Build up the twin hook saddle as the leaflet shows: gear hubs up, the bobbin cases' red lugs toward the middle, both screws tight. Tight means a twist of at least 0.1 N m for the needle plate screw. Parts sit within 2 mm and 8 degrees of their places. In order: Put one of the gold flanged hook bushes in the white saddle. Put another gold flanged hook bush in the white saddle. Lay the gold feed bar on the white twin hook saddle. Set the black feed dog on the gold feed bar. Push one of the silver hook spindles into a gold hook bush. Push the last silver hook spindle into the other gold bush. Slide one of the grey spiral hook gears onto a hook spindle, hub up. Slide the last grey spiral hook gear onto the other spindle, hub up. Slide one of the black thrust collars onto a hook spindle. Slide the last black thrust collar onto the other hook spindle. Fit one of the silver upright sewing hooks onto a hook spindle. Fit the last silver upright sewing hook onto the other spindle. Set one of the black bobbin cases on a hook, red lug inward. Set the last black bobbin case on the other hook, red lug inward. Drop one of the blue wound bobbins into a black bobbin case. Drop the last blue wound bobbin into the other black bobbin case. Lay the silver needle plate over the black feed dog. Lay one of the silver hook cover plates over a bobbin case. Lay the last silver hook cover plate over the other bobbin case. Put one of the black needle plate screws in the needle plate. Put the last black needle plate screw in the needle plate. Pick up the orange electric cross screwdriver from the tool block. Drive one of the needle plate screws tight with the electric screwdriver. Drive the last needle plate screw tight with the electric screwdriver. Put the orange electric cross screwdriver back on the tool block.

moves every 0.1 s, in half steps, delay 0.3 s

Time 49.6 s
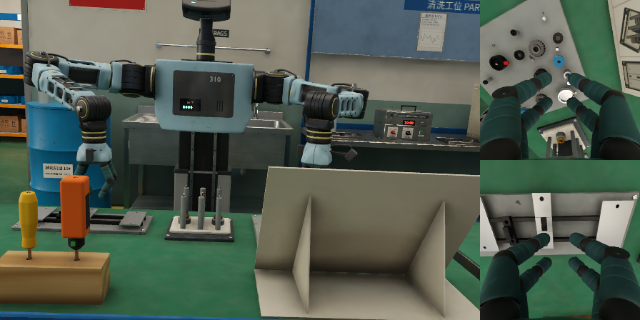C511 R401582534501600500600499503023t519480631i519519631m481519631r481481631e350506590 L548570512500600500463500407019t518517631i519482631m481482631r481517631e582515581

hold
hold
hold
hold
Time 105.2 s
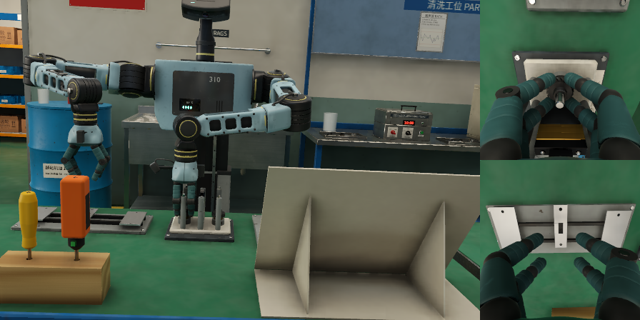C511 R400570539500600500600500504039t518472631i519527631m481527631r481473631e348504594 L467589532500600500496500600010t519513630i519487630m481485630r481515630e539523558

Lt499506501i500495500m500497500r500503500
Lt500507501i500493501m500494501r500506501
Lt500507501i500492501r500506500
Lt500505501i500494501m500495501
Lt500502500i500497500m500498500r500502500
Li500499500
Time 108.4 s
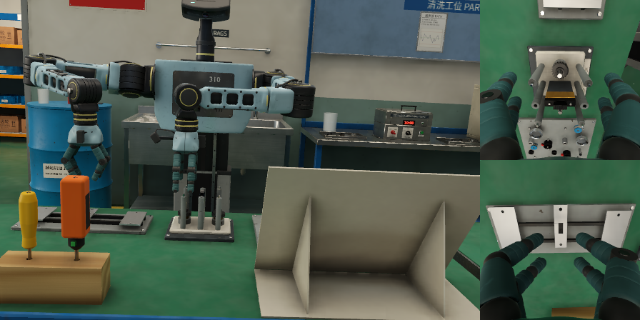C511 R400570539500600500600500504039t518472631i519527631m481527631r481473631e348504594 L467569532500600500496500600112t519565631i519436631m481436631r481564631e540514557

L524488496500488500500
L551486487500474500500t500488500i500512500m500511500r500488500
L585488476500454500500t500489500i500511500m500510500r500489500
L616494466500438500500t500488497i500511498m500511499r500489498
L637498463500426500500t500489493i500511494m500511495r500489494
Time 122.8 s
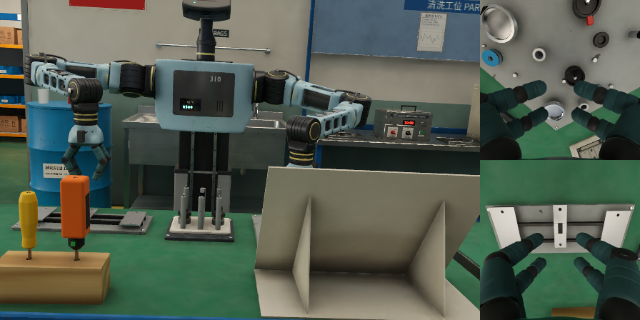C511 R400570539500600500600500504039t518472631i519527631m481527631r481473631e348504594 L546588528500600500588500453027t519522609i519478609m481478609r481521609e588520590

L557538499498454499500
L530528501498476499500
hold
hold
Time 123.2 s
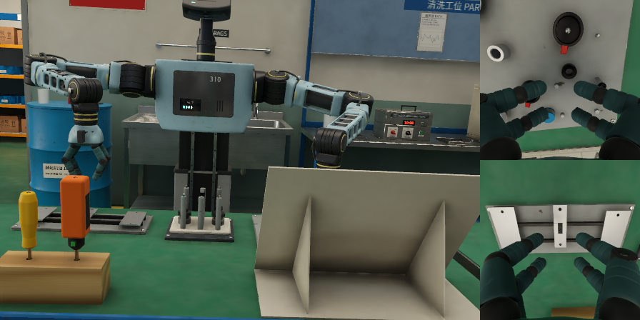C511 R401570539500600500600500504039t518472631i519527631m481527631r481473631e348504594 L560594527499600501600501491027t519522609i519478609m481478609r481521609e590521594

hold
hold
hold
hold
L497498500
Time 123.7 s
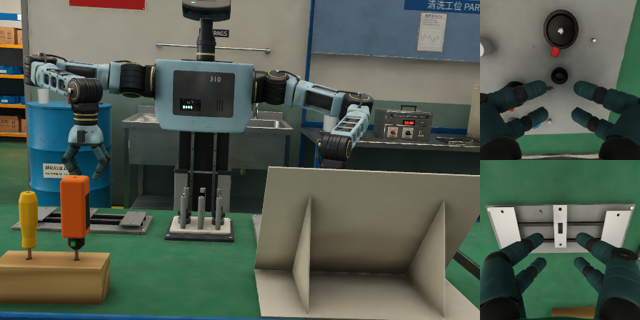C511 R400570539500600500600500504039t518472631i519527631m481527631r481473631e348504594 L562596527500600500600500498027t519522609i519478609m481478609r481521609e590521595

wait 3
L500518503
L499536504
L499544504
L500538503
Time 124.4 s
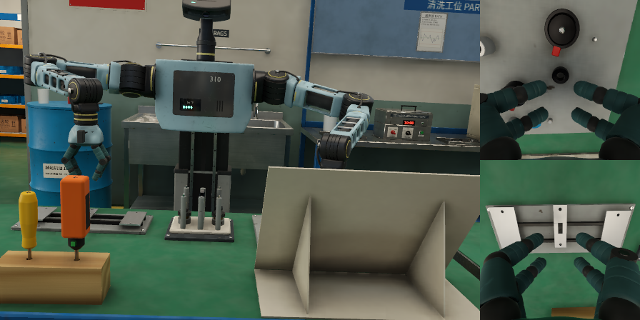C511 R400570539500600500600500504039t518472631i519527631m481527631r481473631e348504594 L562596526500600500600500498027t519522609i519478609m481478609r481521609e590522595

L500524503
hold
hold
hold
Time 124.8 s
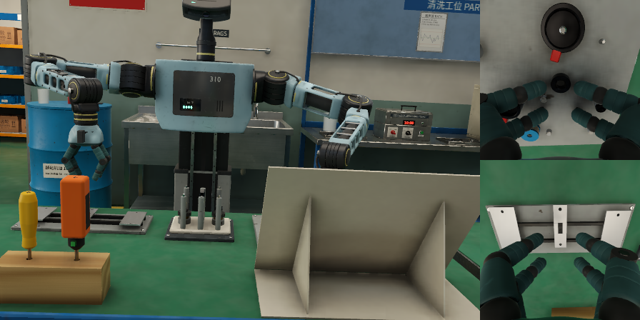C511 R400570539500600500600500504039t518472631i519527631m481527631r481473631e348504594 L562602527500600500600500498027t519522609i519478609m481478609r481521609e589523594

Lt500500501r500500501
hold
Lt500496501i500504501m500505501r500496501
hold
Lt500495500i500505500m500505500r500495500
Lt500495500i500505500m500505500r500495500
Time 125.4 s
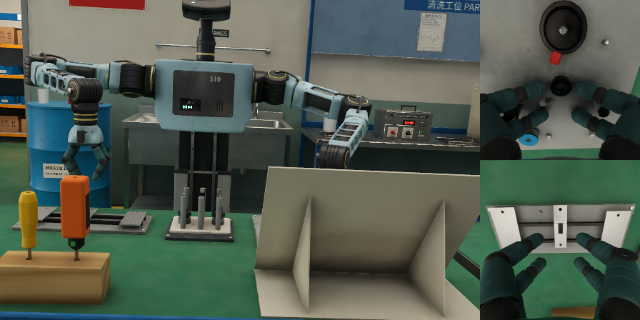C511 R400570540500600500600500504039t518472631i519527631m481527631r481473631e348504594 L562603527500600500600500498027t519521609i519479609m481479609r481521609e589524594

Lt500501500i500499500m500505500r500495500
Lt500501500i500499500m500505500r500495500
Lm500505500r500495500
Lm500504501r500496501
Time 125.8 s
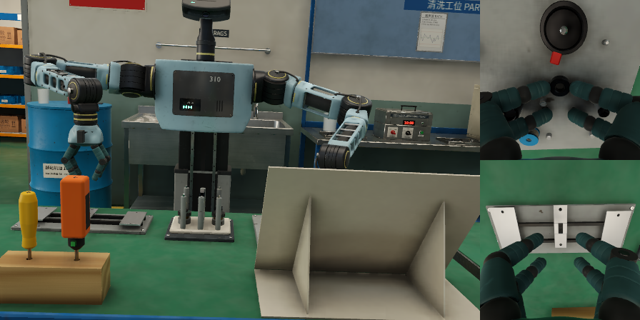C511 R400570540500600500600500504039t518472631i519527631m481527631r481473631e348504594 L562603527500600500600500498018t519517609i519483609m481484609r481516609e589524594

Lm500504501r500496501
Lm500504501r500496501
Lm500504501r500496501
Lm500500501r500500501
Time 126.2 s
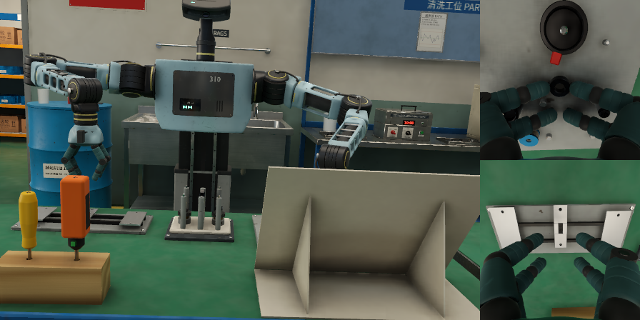C511 R400570539500600500600500504039t518472631i519527631m481527631r481473631e348504594 L562603527500600500600500498019t519517608i519482608m481490608r481511608e589524594

Lt500499500i500503499m500501499r500499499
Lm500501498r500499498
L502500501t500498499m500502498r500498498
L502492501t500498500
L502478501
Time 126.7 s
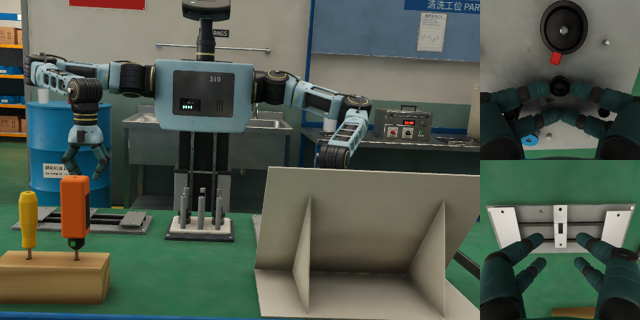C511 R400570540500600500600500504039t518472631i519527631m481527631r481473631e348504594 L562603527500600500600500498020t519517608i519482608m481493609r481507609e589524594

L500462503
L499460502
hold
hold
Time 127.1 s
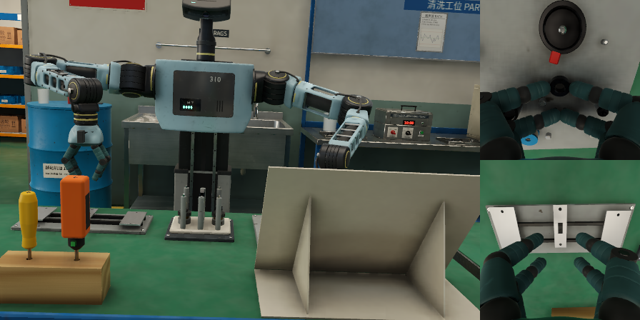C511 R401570539500600500600500504039t518472631i519527631m481527631r481473631e348504594 L562602527500600500600500498018t519517608i519482608m481494608r481507608e590524594

L500496503
L500498503
hold
L499494502
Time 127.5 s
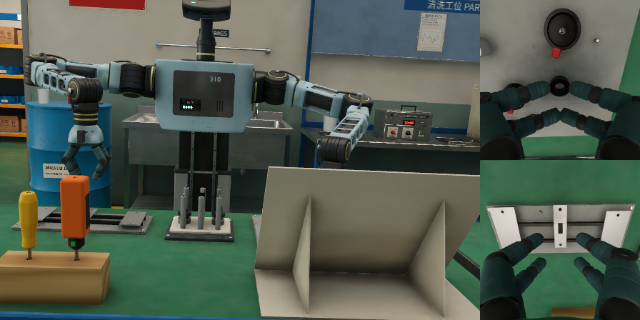C511 R400570539500600500600500504039t518472631i519527631m481527631r481473631e348504594 L562597527500600500600500498018t519517609i519482608m481494608r481507608e590522595

L490480503501502498500
L478462503501506498500
L443452504500516500500
L408450507500528500500
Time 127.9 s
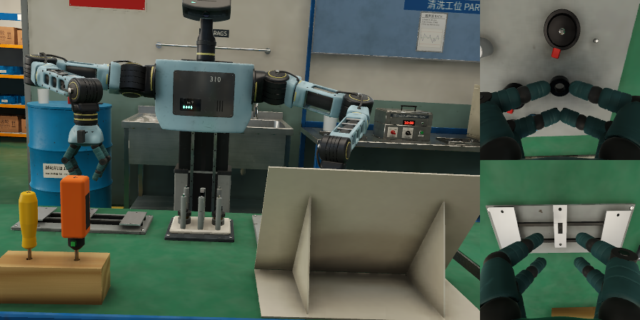C511 R401570539500600500600500504039t518472631i519527631m481527631r481473631e348504594 L562597527500600500600500498018t519517609i519482608m481494608r481507608e590522595

L375450506500538500500
L360450507500544500500e466500443
L354448507500546500500e455498431
L351448508502546501500e447498428
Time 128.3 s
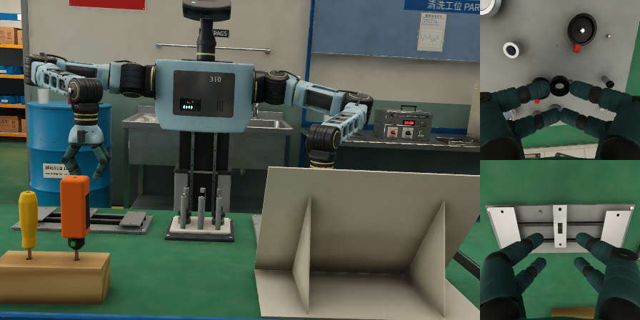C511 R401570539500600500600500504039t518472631i519527631m481527631r481473631e348504594 L552590527500600500599500488018t519517609i519482608m481494608r481507608e590521594

L351448508502548501500e437496422
L350448509502548501500
L350454509499548502500
L350460509499546502500
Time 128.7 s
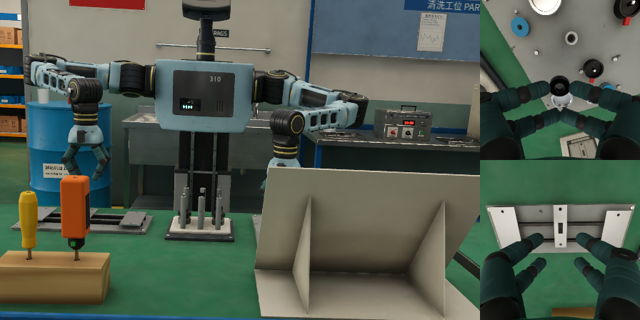C511 R400570539500600500600500504039t518472631i519527631m481527631r481473631e348504594 L528581528501600500593499463018t519517609i519482608m481494608r481507608e583521583

L347472509499546502500
L346482508502548501500
L345490510502548501500
L347494509499548502500
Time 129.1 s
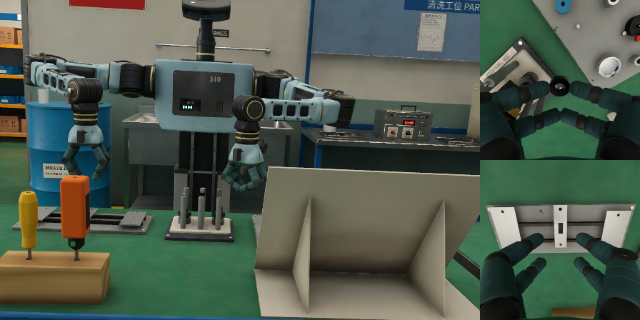C511 R400570539500600500600500504039t518472631i519527631m481527631r481473631e348504594 L500574529501600500577500436018t519517609i519482608m481494608r481507608e566520567

L362502511499546502500
L383510510498540503500
L421530506499528502500
L455550502
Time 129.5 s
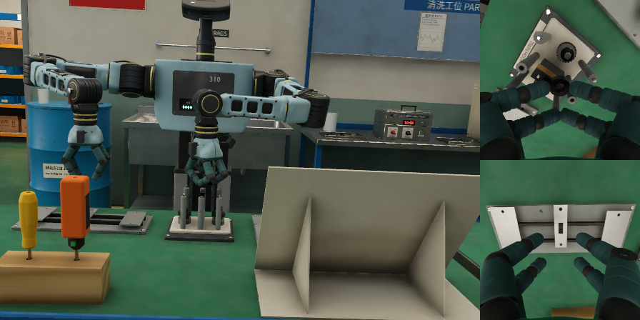C511 R400570539500600500600500504039t518472631i519527631m481527631r481473631e348504594 L475573530501600501557500418018t519517609i519482608m481494608r481507608e545520558

L482562501
L496562502
L502544501
hold
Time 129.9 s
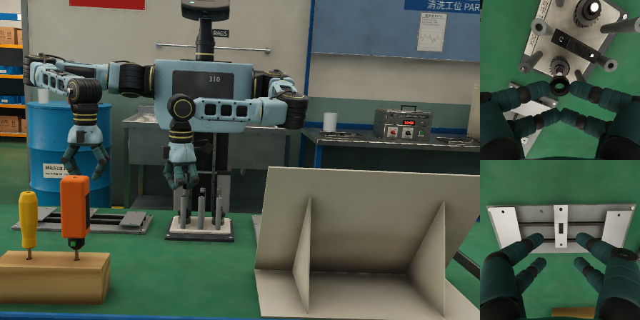C511 R400570539500600500600500504039t518472631i519527631m481527631r481473631e348504594 L464578530501600501547500411018t519517609i519482608m481494608r481507608e536522557

hold
L503502502
L503500502499500502500
hold
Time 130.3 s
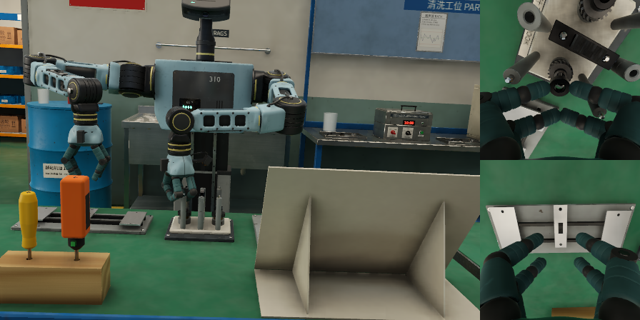C511 R400570539500600500600500504039t518472631i519527631m481527631r481473631e348504594 L463585530501600500546500411018t519517609i519482608m481494608r481507608e535525558

hold
hold
hold
hold
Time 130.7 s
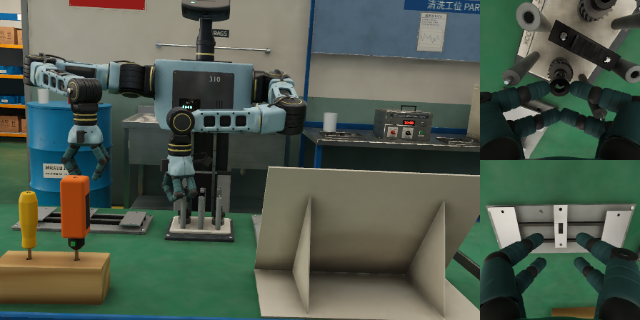C511 R400570539500600500600500504039t518472631i519527631m481527631r481473631e348504594 L463585530500600500546500411018t519517609i519482608m481494608r481507608e535525558

L504498501
hold
hold
L503500502
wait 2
L500502503
L500506503t500498498i500503500m500502499
L499510504
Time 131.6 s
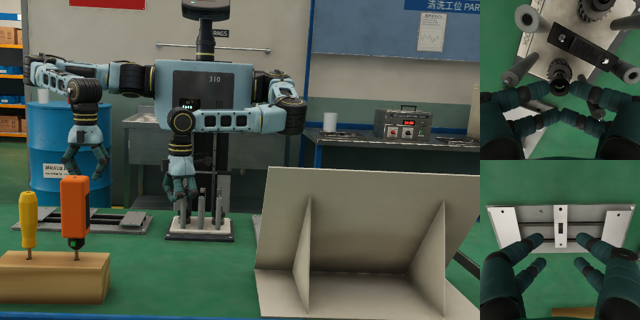C511 R400570539500600500600500504039t518472631i519527631m481527631r481473631e348504594 L464585530500600500546500411018t519517609i519482608m481494608r481507608e535525558

L500512503
L500510503
hold
Lt500499501i500502498r500498499
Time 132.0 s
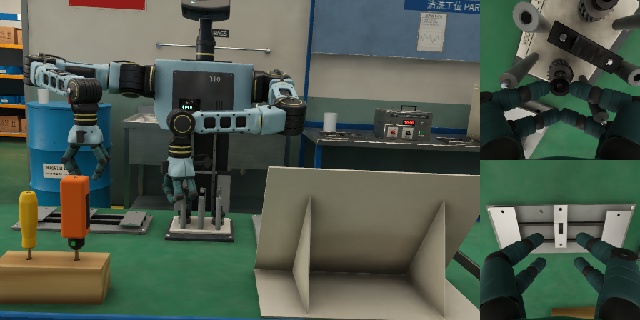C511 R400570539500600500600500504039t518472631i519527631m481527631r481473631e348504594 L464586530500600500546500411018t519516608i519482610m481494608r481507608e535526558

hold
hold
L502492501t500499500
L502484501
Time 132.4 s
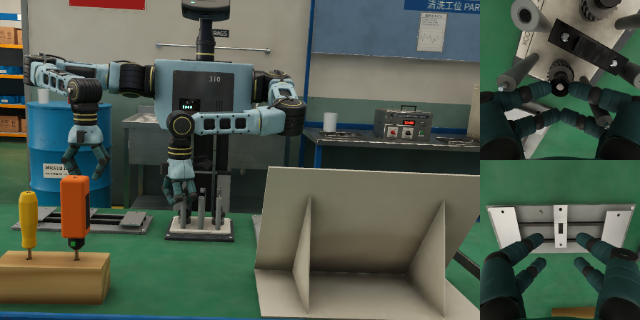C511 R400570539500600500600500504039t518472631i519527631m481527631r481473631e348504594 L463587530500600500546500411016t519516608i519484608m481494608r481507608e535526558

L502484501i500502500m500503499r500497499
L503488502
hold
Lt500499500
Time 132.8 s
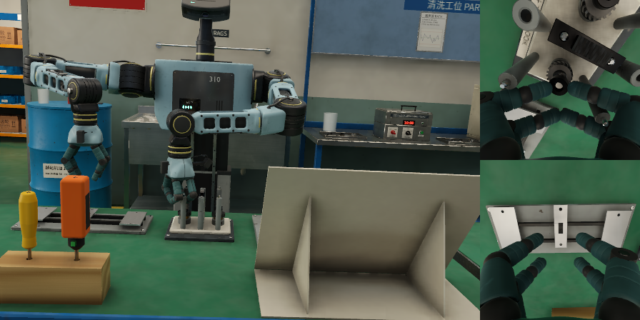C511 R400570539500600500600500504039t518472631i519527631m481527631r481473631e348504594 L463585530500600500546500411015t519515608i519485608m481494608r481507608e535526558

Li500502499
hold
L502500501504500501500
L502500501513500506500
L502498501521500509500m500503498
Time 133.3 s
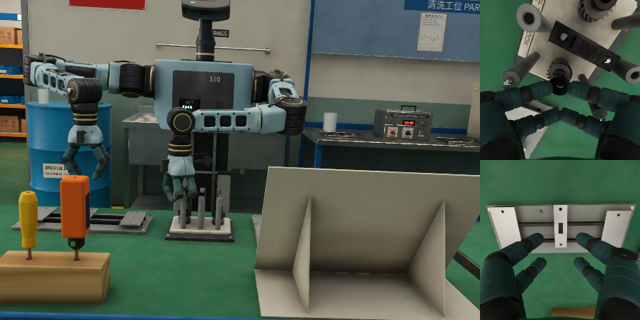C511 R400570539500600500600500504039t518472631i519527631m481527631r481473631e348504594 L464585530500600500546500411014t519515608i519485608m481494609r481507608e535525558

L502498501525500510500
L502498501521500509500
hold
Lr500497498
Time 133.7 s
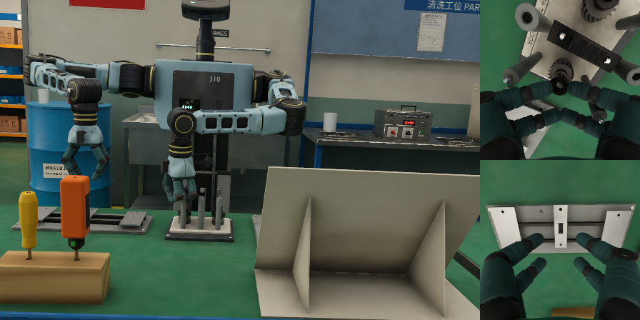C511 R400570539500600500600500504039t518472631i519527631m481527631r481473631e348504594 L463585530497600508546508412014t519515608i519485608m481494609r481507609e535526558

hold
hold
L503500502
hold
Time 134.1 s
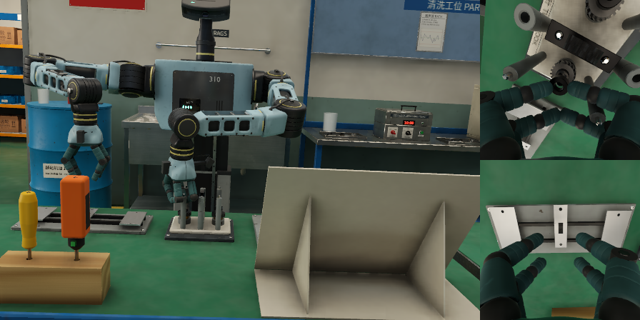C511 R400570539500600500600500504039t518472631i519527631m481527631r481473631e348504594 L463585531494599515546516413014t519515608i519485608m481494609r481507608e534527558

L503502502
L503504502
L503506502
L503506502
hold
L502502501i500503498
hold
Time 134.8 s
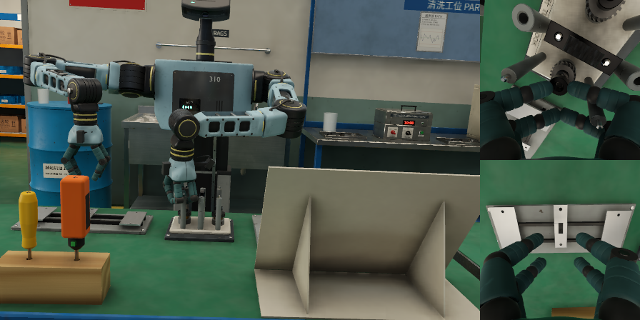C511 R400570539500600500600500504039t518472631i519527631m481527631r481473631e348504594 L464586531494599515546516413014t519515608i519485608m481494609r481507608e535527558

hold
hold
L502502504
L502506504
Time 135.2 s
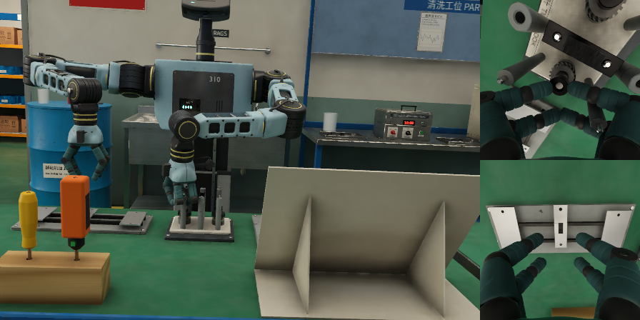C511 R400570539500600500600500504039t518472631i519527631m481527631r481473631e348504594 L464586530494599515546516413014t519515608i519485608m481494609r481507608e534528558

L502510504
L502510501498500499500
L502510501497500498500
L502508501494500498500
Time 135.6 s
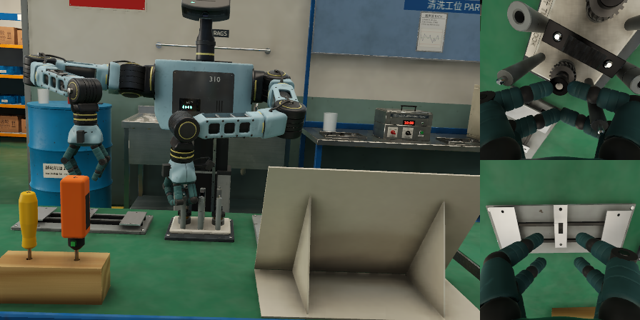C511 R400570539500600500600500504039t518472631i519527631m481527631r481473631e348504594 L464587531494599515546516413014t519515608i519485608m481494609r481507608e534528559

L502506504
hold
hold
hold
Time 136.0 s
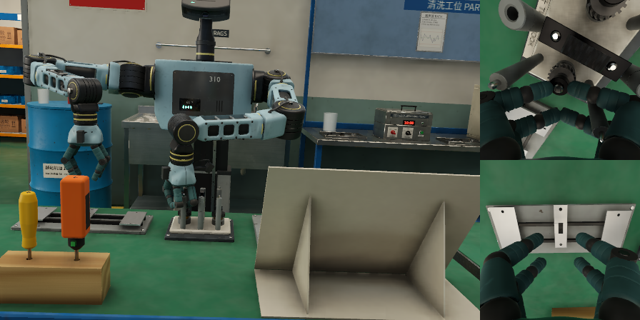C511 R400570539500600500600500504039t518472631i519527631m481527631r481473631e348504594 L463589531495599513546514412014t519515608i519485608m481494609r481507608e534528559

hold
Li500501499m500502499r500498499
Lt500500499i500500499m500500501r500500501
Lt500502500i500498500m500498500r500502500
Lt500505500i500496500m500496500r500504500
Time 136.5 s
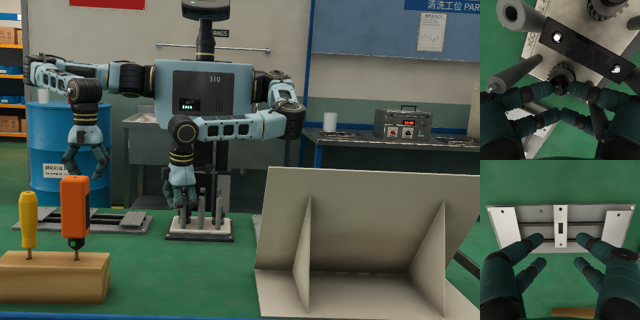C511 R400570539500600500600500504039t518472631i519527631m481527631r481473631e348504594 L463589531495599513546513412014t519515609i519485608m481494609r481507608e534529559

Lt500509501i500492501m500486499r500514499
Lt500506501i500494501m500486500r500513500
Lt500502500i500497501
Lt500499500
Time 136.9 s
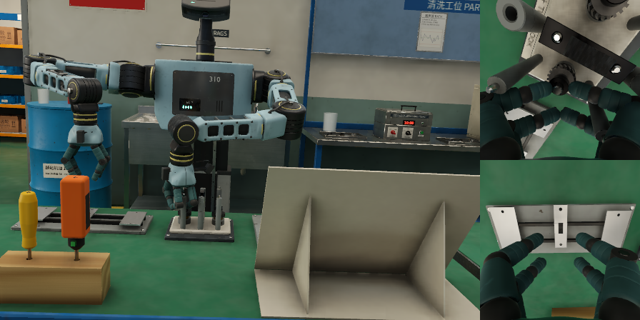C511 R400570539500600500600500504039t518472631i519527631m481527631r481473631e348504594 L463589531495599513546513412017t519517608i519484608m481492609r481508609e534529559

hold
hold
hold
hold
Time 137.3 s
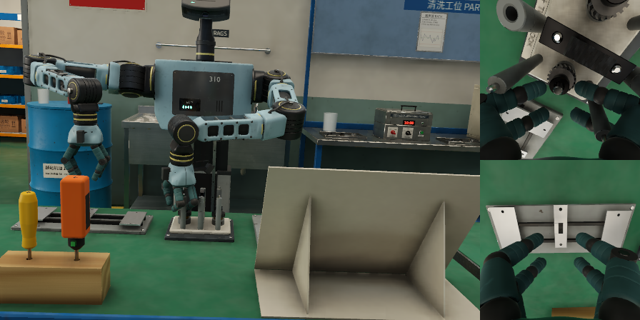C511 R400570539500600500600500504039t518472631i519527631m481527631r481473631e348504594 L463589531495599513546513412027t519522609i519479609m481479609r481521609e534529559

L502476501
L502454501
L502426501
L503412502
L503412502
L503426502
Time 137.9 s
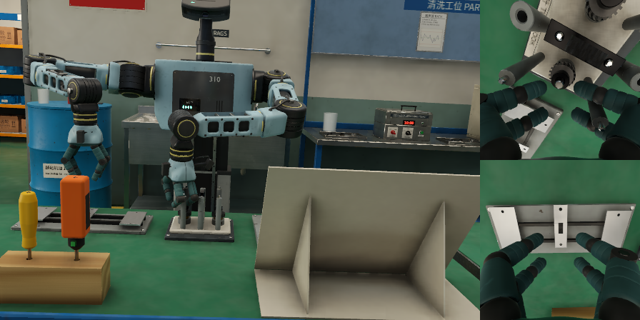C511 R400570539500600500600500504039t518472631i519527631m481527631r481473631e348504594 L463583531495599512546513412027t519522609i519479609m481478609r481521609e535526558

L502452501
L502476501
L500490503
hold
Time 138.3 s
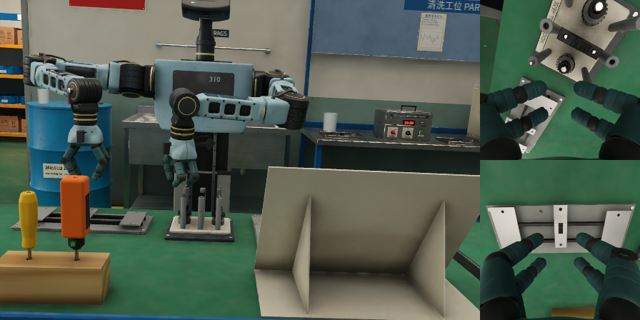C511 R400570539500600500600500504039t518472631i519527631m481527631r481473631e348504594 L464571531495599512546513412027t519522609i519479609m481478609r481521609e536521557

hold
hold
Lt500502503i500498503m500498503r500502503
Lt500511513i500489513m500489513r500511513
Lt500525520i500473521m500473521r500528521
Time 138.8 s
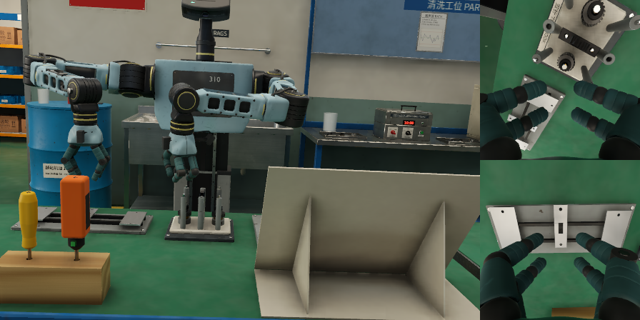C511 R400570539500600500600500504039t519472631i519527631m481527631r481473631e348504594 L463570531495599513546513412027t519522609i519479609m481478609r481521609e535520557

Lt500538518i500464519m500464519r500536519
Lt500533510i500466511m500467511r500534511
Li500480504m500480504r500520504
Lt500508500i500488500m500488500r500511500
hold
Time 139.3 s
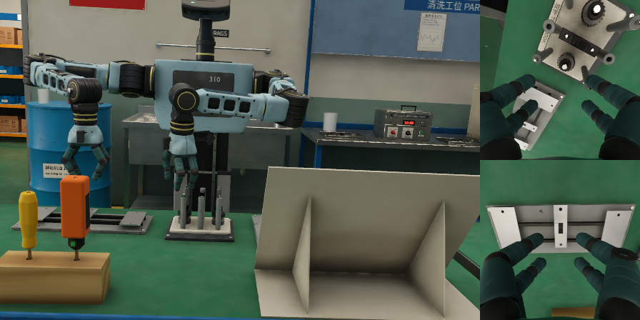C511 R400570539500600500600500504039t518472631i519527631m481527631r481473631e348504594 L463570531495599513546513412086t519553631i519451630m481451630r481549630e535520557

Lm500497499r500503499
L512496501497496498500t500488500i500512500m500511500r500489500
L527488495492488497500i500512500m500512500
L557486489485474493500t500489500i500511500m500511500r500489500
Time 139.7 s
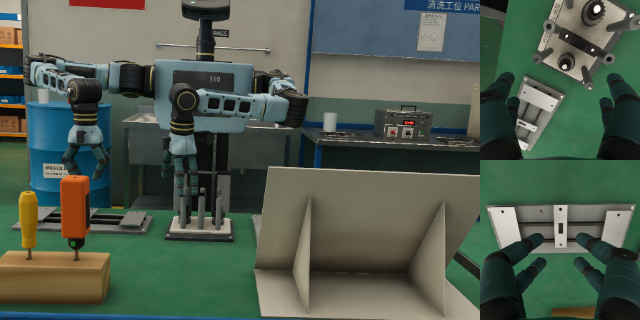C511 R400570539500600500600500504039t518472631i519527631m481527631r481473631e348504594 L463570531495599513546513412112t519566631i519434631m481434631r481565631e535520557

L592488481480458490500t500490499i500510499m500510499r500490499
L624494475482444491500t500489499i500511499m500510499r500490499
L644498469488434493500t500489500i500511500m500511500r500490500
L657500466495430496500t500488500i500512500m500511500r500489500
